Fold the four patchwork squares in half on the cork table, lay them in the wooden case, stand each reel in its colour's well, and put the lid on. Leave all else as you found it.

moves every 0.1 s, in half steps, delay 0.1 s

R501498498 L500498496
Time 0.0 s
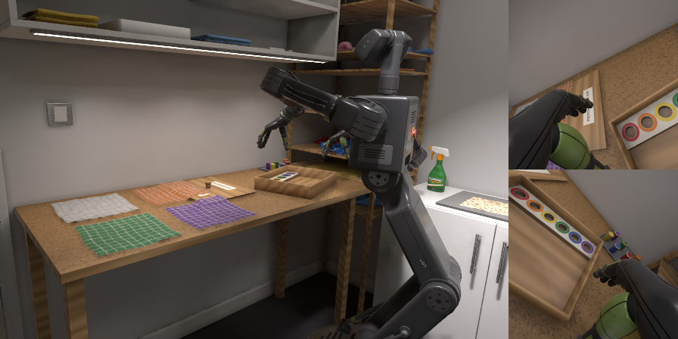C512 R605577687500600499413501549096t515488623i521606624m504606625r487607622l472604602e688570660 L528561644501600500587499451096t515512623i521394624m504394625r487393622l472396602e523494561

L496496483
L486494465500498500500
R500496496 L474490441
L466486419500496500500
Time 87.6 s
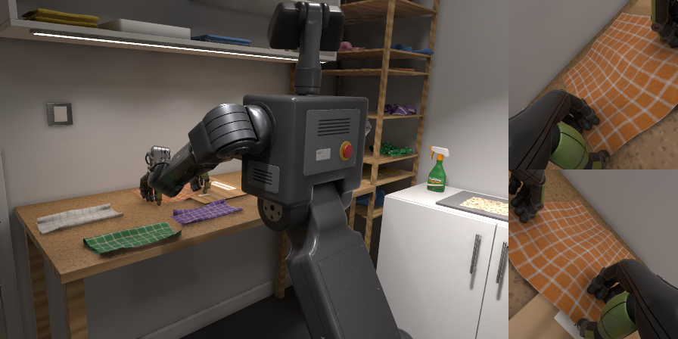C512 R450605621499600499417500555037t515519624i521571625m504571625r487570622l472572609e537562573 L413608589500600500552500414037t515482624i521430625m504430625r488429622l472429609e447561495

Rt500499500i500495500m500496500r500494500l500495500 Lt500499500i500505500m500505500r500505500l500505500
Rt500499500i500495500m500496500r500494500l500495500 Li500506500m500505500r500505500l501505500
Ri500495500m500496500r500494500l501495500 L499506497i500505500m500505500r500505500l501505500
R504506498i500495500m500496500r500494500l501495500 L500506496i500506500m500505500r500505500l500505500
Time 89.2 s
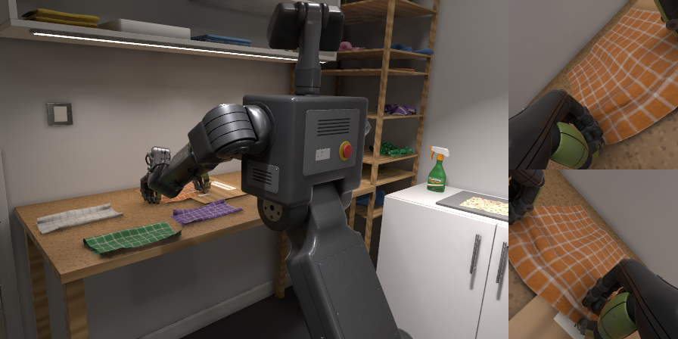C512 R449605621499600499417500555014t515520624i521548625m504550625r487547621l472549609e538562573 L413609589499600500552501414000t515463621i518451623m505454623r487452622l473450609e447561495

Rt501518497i499495498m500498499 L500506496t504475489i502515494
Rt502532492i499489495m500495497 L502508497t503474489i500516494m498509496
R504510498t504541486i498484492m501493496 Lt502473488i497516493
Ri498485492m501492496 Li497517492
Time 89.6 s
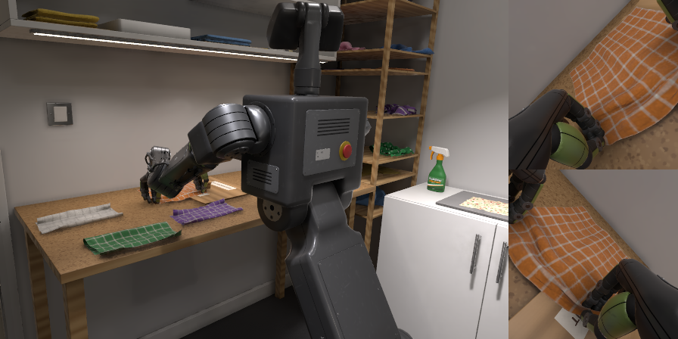C512 R450605621499600499417500555000t516532623i521545624m504547624r487547621l472549609e538562573 L413608590499600501552501414000t517459621i521453624m507455624r487453622l472451609e447561495

Rt503531487i497483491m501491496 Li497517492
Rm500490496
Rt503531486 Lt502478489
Rt503531486 Lt503476489i497518491
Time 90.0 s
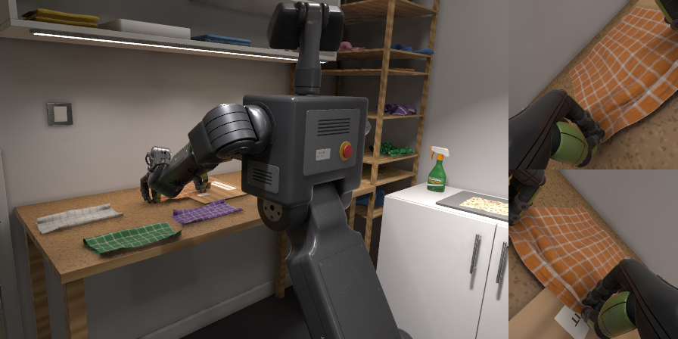C512 R449605621499600500417499555000t516535623i521547625m504545624r487547621l472549609e538562573 L413609589499600501552501414000t516458621i522453625m506458623r487453622l472451609e447561495

hold
R506508499 Lt503476488
Li497519490
Rt503531485
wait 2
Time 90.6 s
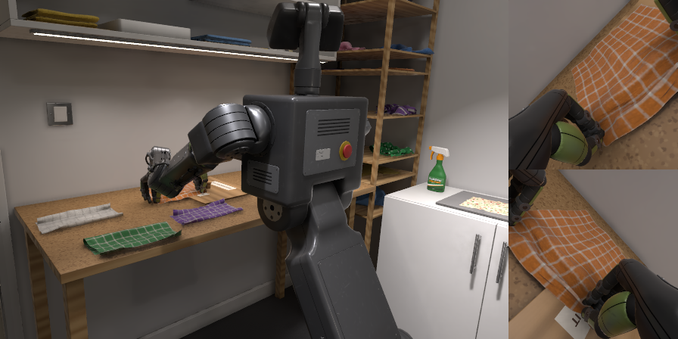C512 R449605621499600500417499555000t516535623i521547625m503545624r487547621l472549609e538562573 L413609590499600501552501414000t516458621i522452625m506458623r487453622l472451609e447561495

hold
R505500496 L501498491
R505490492499500497500 L501486487
R504474486 L502472482
R503462481501500498500 L502462478
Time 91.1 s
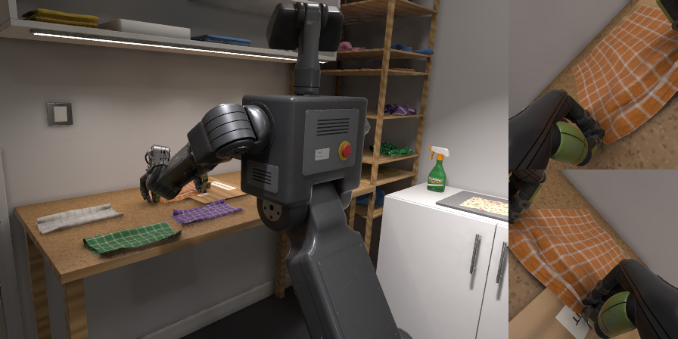C512 R450604620500600499417501555000t516535623i521547625m503544625r487547621l472549609e538562573 L413607588499600500552500415000t516458621i522452625m506458623r487453622l472451609e446562494

R498462473 L498458473498500499500
R493466470t503531486 L493462470
R488474466 L490468468
R485476464 L488474466
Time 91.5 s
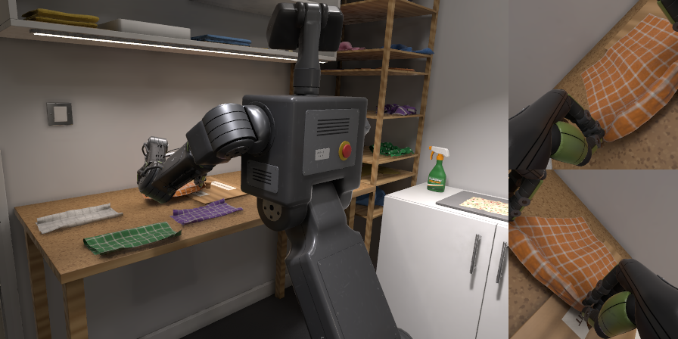C512 R449596614501600500417501555000t516536623i521548625m503544625r487547621l472549609e539563573 L412599583500600499552500415000t516458621i522452625m506458623r487453622l472451609e443563489

R485480464 L485476464
R485478464 L486476463
R486480463 L486476463
R486480463 L486476463
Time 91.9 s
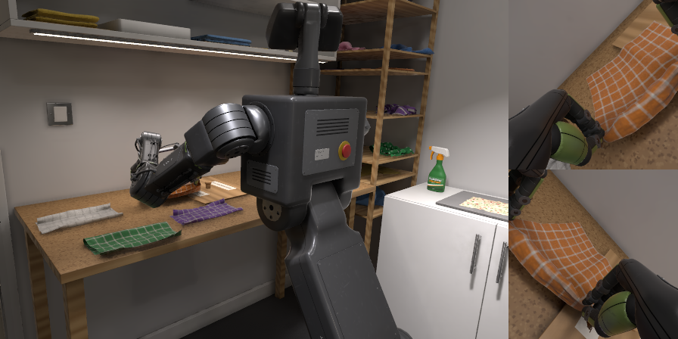C512 R445592607501600500417501555000t516536623i521548625m503545625r487547621l472549609e536563572 L409594575500600499552499415000t516458621i522452625m506458623r487453622l472451609e439564483

R487482464 L487478464
R490482463 L490480463
R498486461 L494482461
R504490460 L501484458
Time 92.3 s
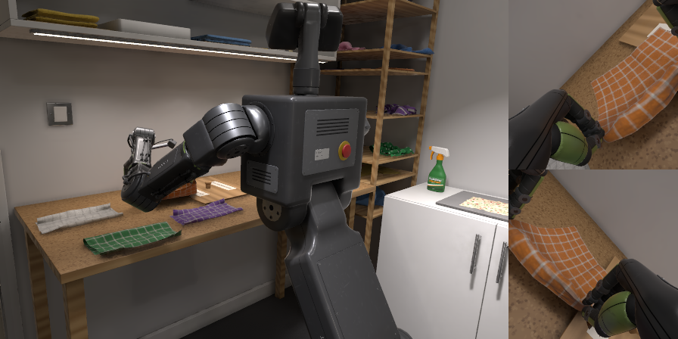C512 R442589599501600500417501555000t516536623i521548625m503545625r487547621l472549609e534563570 L406590567500600499552499415000t516458621i522452625m506458623r487453622l472451609e435565477

R511492460 L511490457
R520496461 L518496460
R525500464 L524500463
R524502466 L525500464
